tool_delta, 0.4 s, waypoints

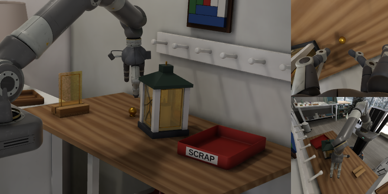R -22 444 1831, 7 100 2, -7 -2 100, 56, tips 0 -41 176, 30 124 157, 0 38 177, -30 124 157. Camera 561, 1 25 97, 100 -4 0

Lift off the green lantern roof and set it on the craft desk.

R486480464496494549499t500500500i500500500m500500500r500500500
